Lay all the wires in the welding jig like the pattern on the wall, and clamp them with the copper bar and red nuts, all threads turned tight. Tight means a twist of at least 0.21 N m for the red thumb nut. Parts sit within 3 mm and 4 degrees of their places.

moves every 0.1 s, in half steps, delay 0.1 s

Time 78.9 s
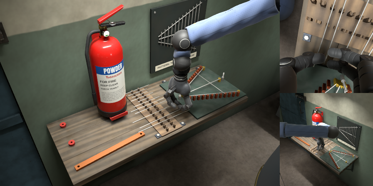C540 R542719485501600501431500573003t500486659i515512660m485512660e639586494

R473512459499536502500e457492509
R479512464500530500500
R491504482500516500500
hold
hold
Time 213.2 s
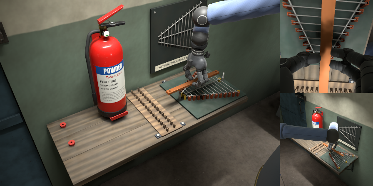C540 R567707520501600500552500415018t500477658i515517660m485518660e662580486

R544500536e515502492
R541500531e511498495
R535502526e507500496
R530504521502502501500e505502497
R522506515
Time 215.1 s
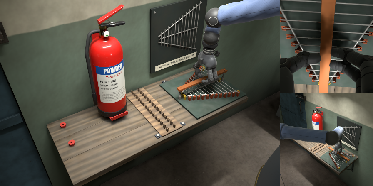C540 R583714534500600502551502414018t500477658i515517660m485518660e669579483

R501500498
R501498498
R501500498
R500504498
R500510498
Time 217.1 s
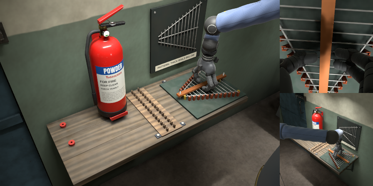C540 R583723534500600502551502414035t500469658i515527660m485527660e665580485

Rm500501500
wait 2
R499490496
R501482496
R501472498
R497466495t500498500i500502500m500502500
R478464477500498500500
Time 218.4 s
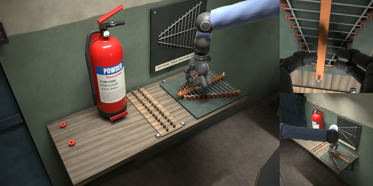C540 R568713521500600505556504418038t500469658i515530660m485530660e663580486

R415492422506486499500
R415496422506484500500
R413498423506482500500
R415502422506482500500e420514526
R413504425506482500500
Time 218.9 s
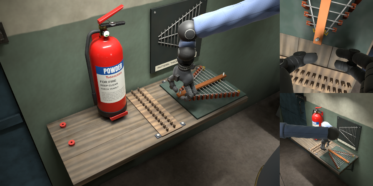C540 R545712501499599511567509426038t500469658i515530660m485530660e648584492

R408502422506480500500
R408504420506478500500
R415506424504480501500
R413506425504480501500
R412506427504480501500
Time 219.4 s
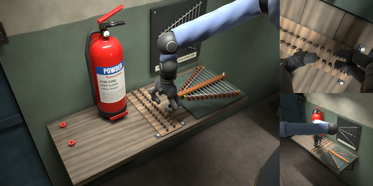C540 R523714482496599516579513440038t500469658i515530660m485530660e624588497

R412506427502480500500e394516504
R410506430502482500500e391512500
R407506432502482500500
R406508437500484500500
R403506442498484500500
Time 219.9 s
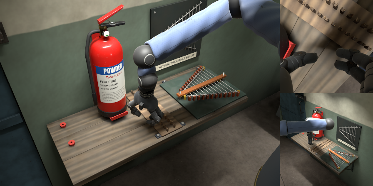C540 R499717465494598517588513455038t500469658i515530660m485530660e595592497

R403506448498486500500
R400508453496486499500
R395508458495488497500e399514474
R392508463493490498500e398508470
R393506467493492498500
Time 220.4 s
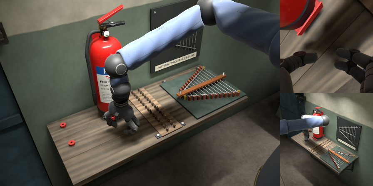C540 R472720452494599513593510465038t500469658i515530660m485530660e567597492

R392506471493492498500
R390506474493492498500
R391508476493494496500
R391508478493496496500
R389508478493496498500
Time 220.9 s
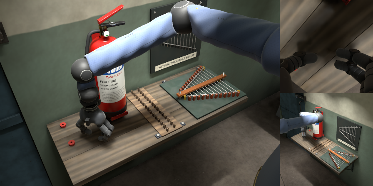C540 R443723446498600505596503471038t500469658i515530660m485530660e541599481

R392510481494496500500
R405510484496496499500
R424508486498498499500e428508444
R458504490
R486498495500500502500
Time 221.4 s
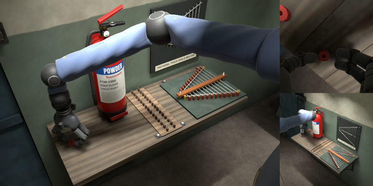C540 R419727441501600500596499473038t500469658i515530660m485530660e518603466

R502496500
hold
R501498498
R501508496
R501516496500500502500
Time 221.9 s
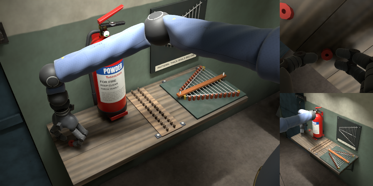C540 R418727441501600500596500473038t500469658i515530660m485530660e517602465

R501520498
R501516498
R501510498
R501504498
R501500498
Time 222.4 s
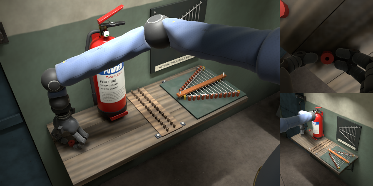C540 R418731441500600500596500473038t500469658i515530660m485530660e517605464

hold
Rt500506500i500495500m500495500
hold
Ri500495500m500495500
Ri500495500m500495500
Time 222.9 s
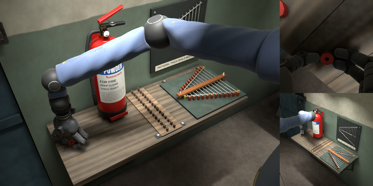C540 R418732441500600500596500473030t500474658i515526660m485526660e517605464

Rt500502500i500495500m500495500
Ri500495500m500495500
Rt500503500i500495500m500495500
Rt500499500i500499500m500495500
Rm500499500
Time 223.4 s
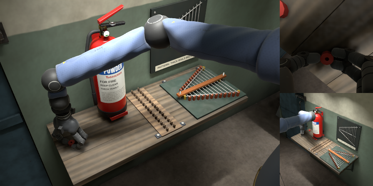C540 R418732441500600500596500473022t500476659i515520660m485520660e517605464

Rt500505497i500496498m500497498
Rt500511495i500491496m500494496
Rt500509496i500493497m500495497
Ri500493497m500494497
Rt500508496i500493496
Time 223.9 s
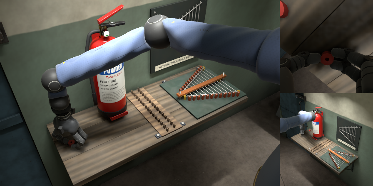C540 R418732441500600500596500473019t500477658i515519660m485518659e517605464

Rt500510496i500491496m500492497
hold
Rt500510496i500490496m500491496
R501492498
R501486498t500511495
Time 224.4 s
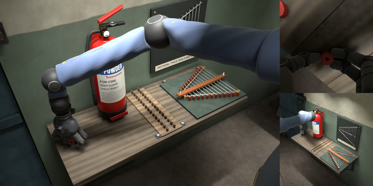C540 R418732441500600500596500473018t500478658i515519660m485518660e517605464

R501476498m500491496
R501468498m500490496
R516464500502498500500i500489495
R542464504504496499500t500512495
R570464509506492500500m500490495
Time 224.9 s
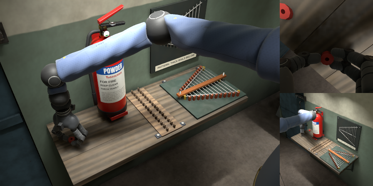C540 R420725441500600501597501474018t500478658i515519660m485518660e518602466

R592466512508488500500t500513494i500488495m500489495
R606470513510484500500i500488494m500489494
R610476512510482500500e574470550
R611478516511478501500e571448546
R610480520511476501500e577448545
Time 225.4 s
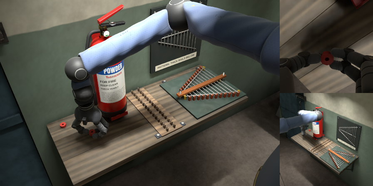C540 R443719445498600509599503485018t500478658i515519660m485518660e536596479

R611482524510474500500
R612486526508474500500
R611486532508472500500
R607486539506470500500
R602486547502468500500
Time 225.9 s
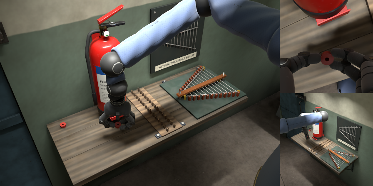C540 R474714453492598517599506512018t500478658i515519660m485518659e561587491

R600488553500466500500e637486530
R597488558500466498500e642494524
R594486561497466497500e642504514
R593490566495466495500e638502507
R590488570495468495500e628492501
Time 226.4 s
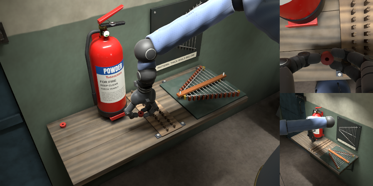C540 R499712468489598513591505542018t500478658i515519660m485518659e596585498

R588490571495468495500e618492495
R586490571494468493500e605492492
R586492573496470491500
R584492574496472491500
R584494574496474491500
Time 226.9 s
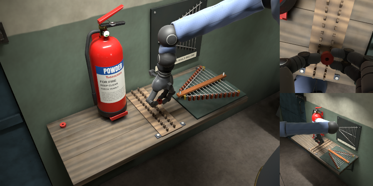C540 R522710487492600505576503565018t500478658i515519660m485518659e626583497

R585496576496476491500
R581500577498478492500
R578504573498480492500
R570508565498484492500
R557510554499488494500
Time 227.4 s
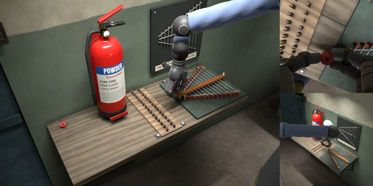C540 R541711505497600500562501578018t500478658i515519660m485518659e643583493

R536510536499492496500
R516504517
hold
R501494498502500500500
hold
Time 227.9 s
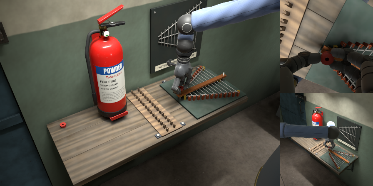C540 R549713514500600499557501582018t500478658i515519660m485518659e646583492

R501498498502500500500
R500504498504500499500
R500508498
R500506498
R501504496
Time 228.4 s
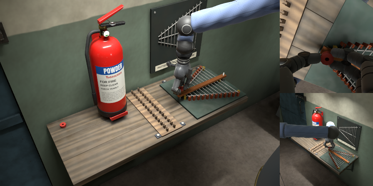C540 R549715514501600501557499582018t500478658i515519660m485518659e645583493

R501504496
R501504498
R501506498
R501508498
R500506498
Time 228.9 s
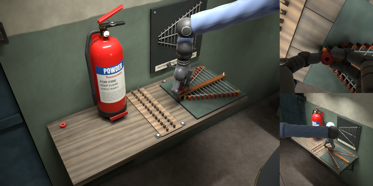C540 R549717514501600501557499582018t500478658i515519660m485518659e645584493

R500504498
hold
hold
R500496498
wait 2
R501496498500540502500t500507497i500494497m500494497
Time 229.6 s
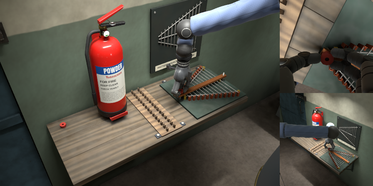C540 R549718514501600501557499582018t500478658i515518660m485518659e644584493

R501496498500580502500t500500499i500499500m500499500
R501496498500598502500t500499500i500499500m500499500e495498503
R501498496500600500500t500501500i500499500m500499500
R499498496500600500500
R501498496500600502500
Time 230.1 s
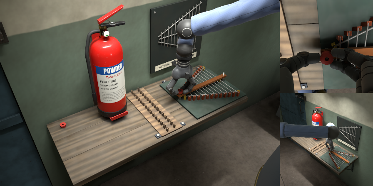C540 R549718514500600501595499533021t500476658i515520660m485519660e644583493

R501498496500600502500
R501498496500600502500t500502499
R501498496500600500500i500498499m500498499
R501498496498600500500t500503499
R501498496500602500500
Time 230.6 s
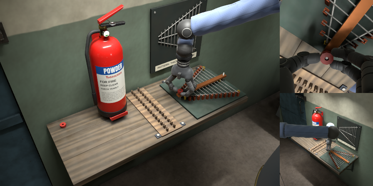C540 R549718514500600501584500446021t500476659i515520660m485519660e644584493

R501498496500602502500
R501498496500600502500i500497499m500498499e497496503
R501496496500600502500t500504498
R501496496500600500500t500505498i500497499
R503498495500600500500i500497498
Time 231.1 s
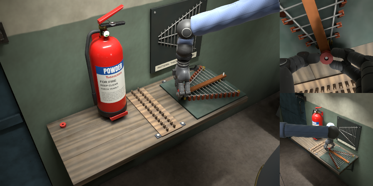C540 R549718515500600501509501400021t500476659i515519660m485518660e644583493

R501498496500600500500m500499499
R500498494500600502500t500506497
R500496494500600502500
R500496494500600502500t500507497
R500496494500600502500
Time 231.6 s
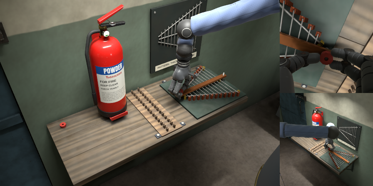C540 R549719515500600501427501432020t500476658i515519660m485518659e644584493

R500496494500600502500t500507497
R499496494498600500500t500507497
R499496494498600500500t500507497
R499496494500600502500
R497496495502600501500t500507497i500496498
